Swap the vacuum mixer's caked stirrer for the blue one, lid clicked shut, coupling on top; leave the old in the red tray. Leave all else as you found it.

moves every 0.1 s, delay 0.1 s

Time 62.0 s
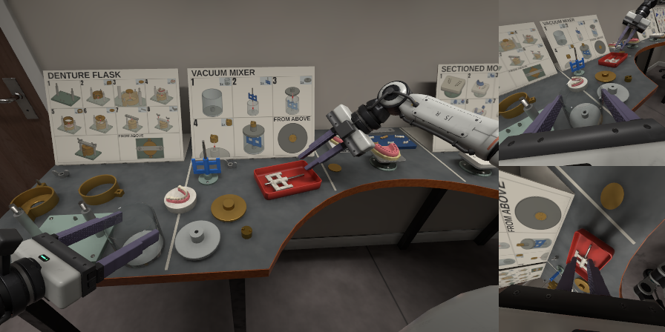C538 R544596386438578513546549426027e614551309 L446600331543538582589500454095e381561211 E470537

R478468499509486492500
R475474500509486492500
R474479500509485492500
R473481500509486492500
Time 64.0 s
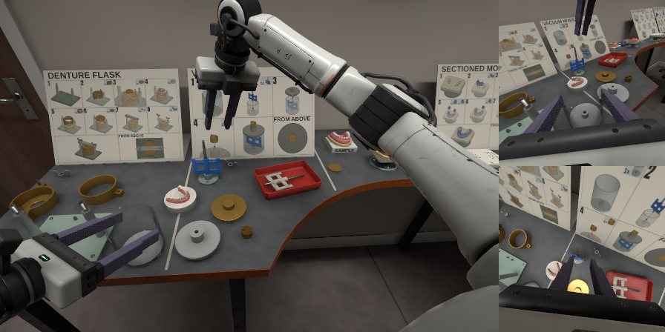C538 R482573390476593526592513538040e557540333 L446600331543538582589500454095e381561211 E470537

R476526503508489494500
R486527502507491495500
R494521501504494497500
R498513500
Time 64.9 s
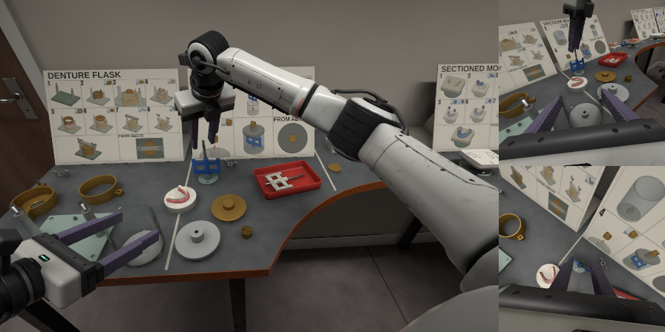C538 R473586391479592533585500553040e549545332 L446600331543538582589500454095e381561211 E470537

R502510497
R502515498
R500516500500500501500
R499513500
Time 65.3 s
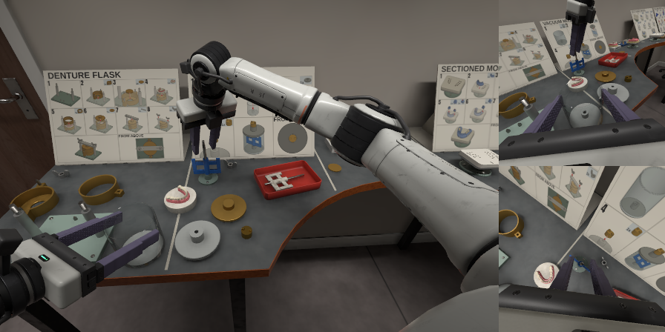C538 R473591390479592533584500554040e551547333 L446600331543538582589500454095e381561211 E470537

R500508500
hold
R500501500
R500501500500500500460
hold
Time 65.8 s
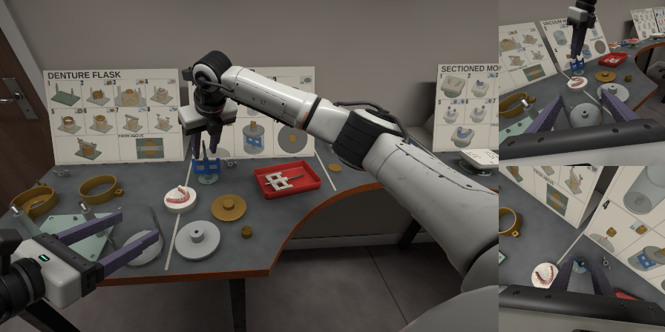C538 R473594390478592533584500554040e552549332 L446600331543538582589500454095e381561211 E470537

hold
hold
hold
hold
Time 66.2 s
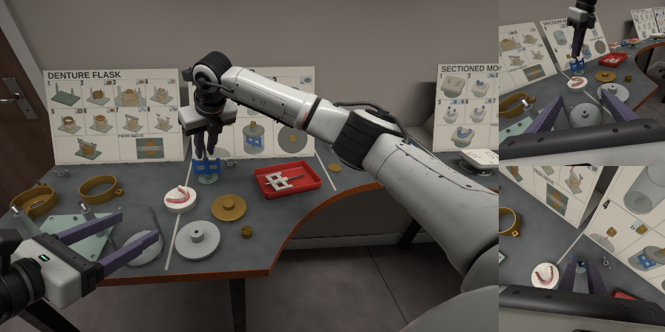C538 R473594390478592533584500554007e552549332 L446600331543538582589500454095e381561211 E470537

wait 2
R500498500
R500492500
R499485499
R497476493500499500500
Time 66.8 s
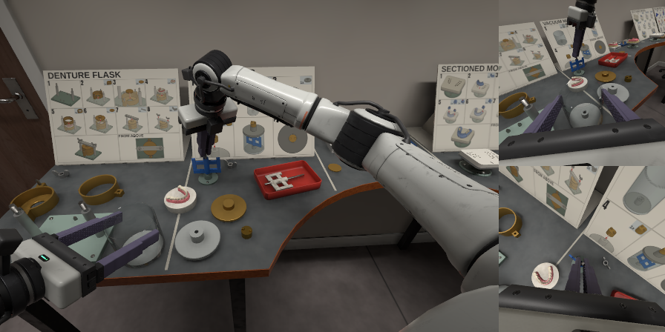C538 R473593390478592533584500554007e552549332 L446600331543538582589500454095e381561211 E470537

R494469485500497500500
R488467473500496500500
R483470462500495500500
R480474457500493499500
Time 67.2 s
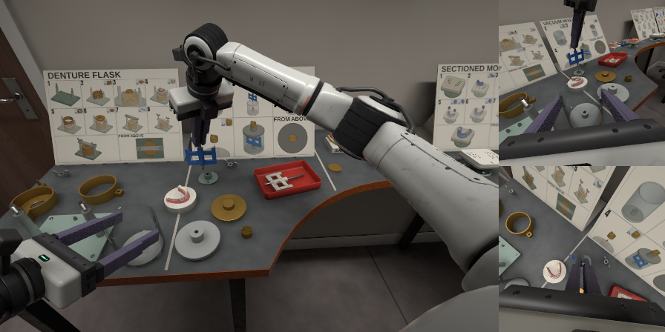C538 R470581384477592533582500557007e550543333 L446600331543538582589500454095e381561211 E470537

R479479454499492499500
R478482453499493500500
R478485452500493500500
R478487451500492500500
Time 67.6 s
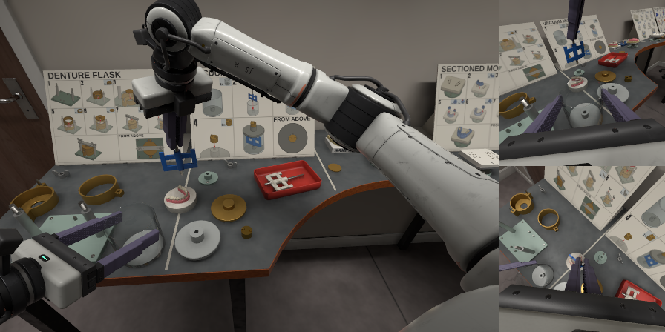C538 R461571364474592530576500565007e546539332 L446600331543538582589500454095e381561211 E470537

R477490451499492500500
R477495451499493500500
R478500452500494500500
R482508460500495500500
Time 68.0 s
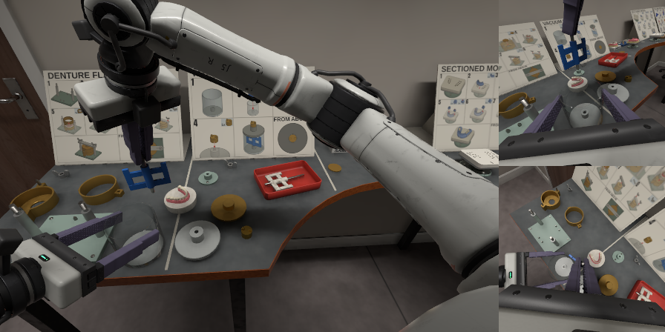C538 R449567340471592527567500574007e535537329 L446600331543538582589500454095e381561211 E470537

R487514471499496500500
R493514485
R498510495
R499505499
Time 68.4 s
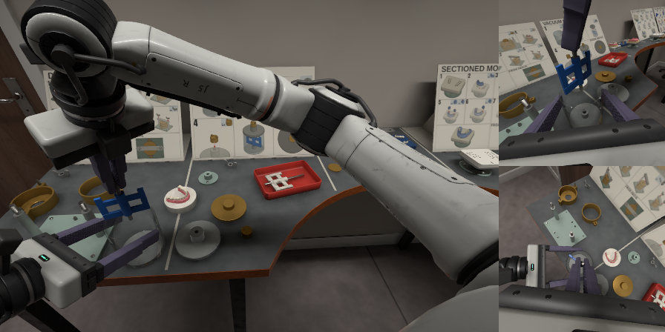C538 R445571329470592525564500577007e532539328 L446600331543538582589500454095e381561211 E470537

hold
R500500501
hold
hold
hold
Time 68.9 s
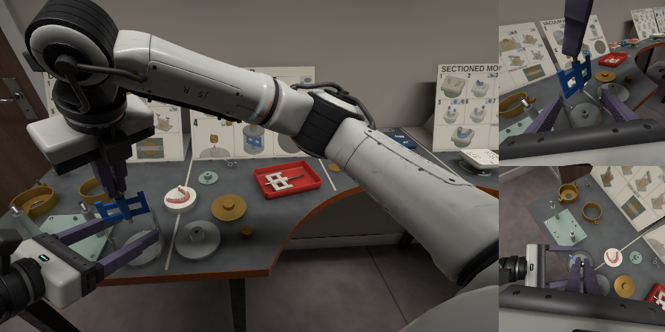C538 R444573329470592525564500577007e532540328 L446600331543538582589500454095e381561211 E470537

R500507500501500500500
R499516500
R499527501
R500534501
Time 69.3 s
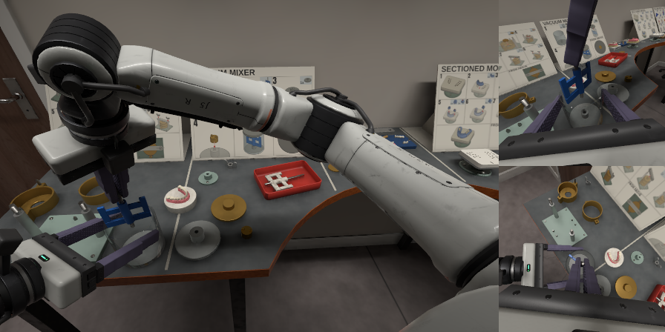C538 R444580329470592526564499577007e533544329 L446600331543538582589500454095e381561211 E470537

R500530500
R500521499
R500516500
R500513500
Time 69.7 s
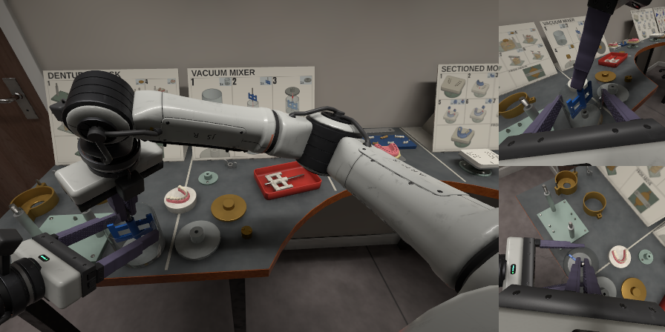C538 R444590329470592526564499577007e535549329 L446600331543538582589500454095e381561211 E470537

R500510500
R500508500
hold
R500501500
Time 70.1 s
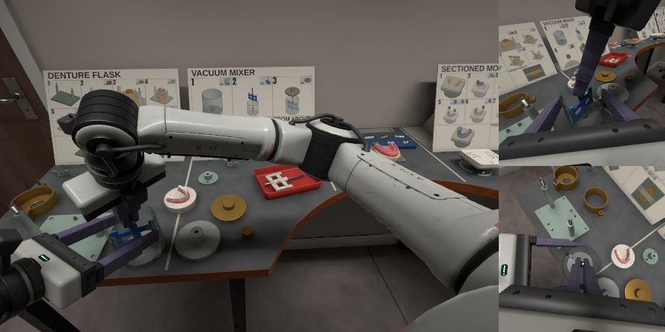C538 R444594329470592526564499577007e535551329 L446600331543538582589500454095e381561211 E470537

hold
hold
R500501500500500500521
hold
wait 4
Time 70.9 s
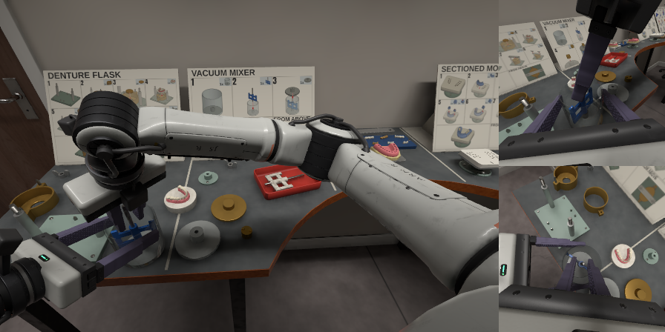C538 R444594329470592526564499577028e535551329 L446600331543538582589500454095e381561211 E470537

R500496500
R500489500
R501478500500499500500
R505467500
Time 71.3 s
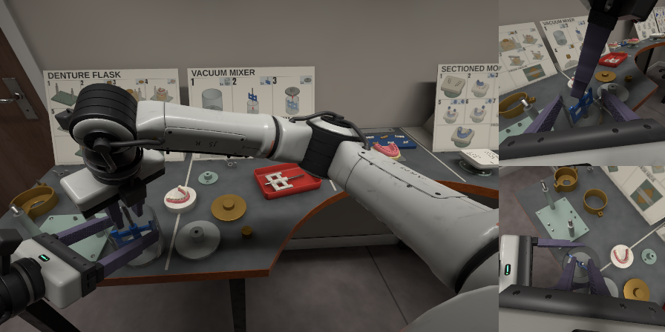C538 R444591329470592525563500577028e535550329 L446600331543538582589500454095e381561211 E470537

R514467502499499499526
R526479504499498498500
R537497506499497498500e532506508
R543514507498496498500
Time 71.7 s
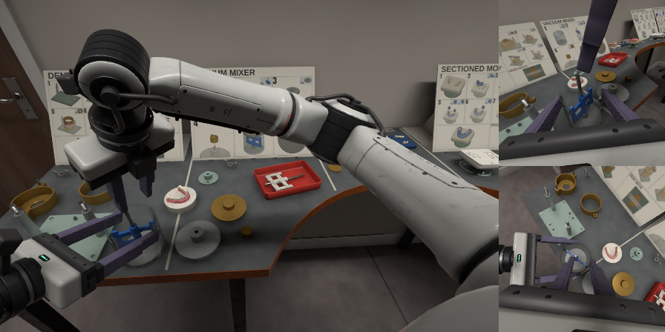C538 R453580330470592524561499579049e539544331 L446600331543538582589500454095e381561211 E470537

R544529506498496497500
R539537505498496497500
R531539504498497498500
R521537503499498498500
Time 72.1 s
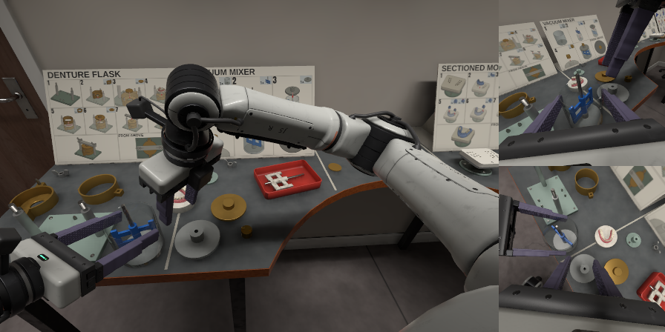C538 R472594333472594519556500583054e561554332 L446599331543538582589500454095e381561211 E470537

R511529502499498498500
R504518501
R501509500
hold
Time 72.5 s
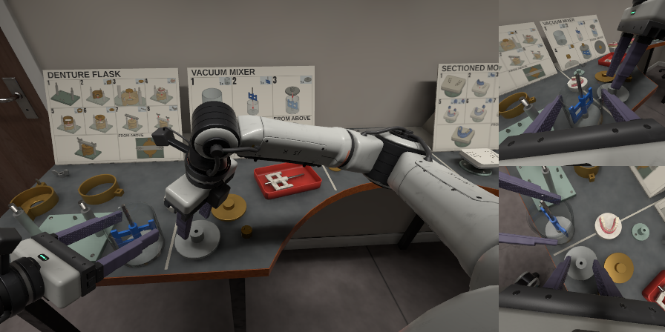C538 R475603333473595518555500584054e565558331 L446599331543538582589500454095e381561211 E470537

hold
hold
R500505500
R501511500500501500500
R501515500
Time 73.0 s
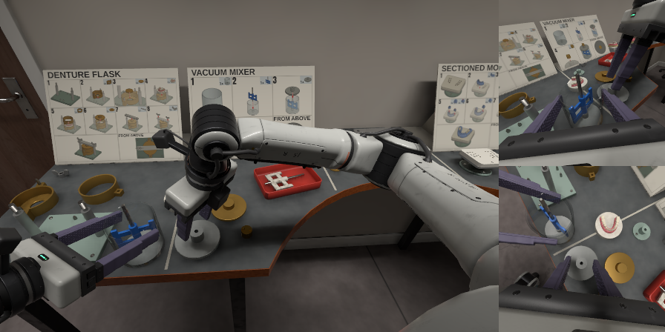C538 R475605333473595518555500584054e566559331 L446599331543538582589500454095e381561211 E470537

R500516500
R500513500
R500508500
hold
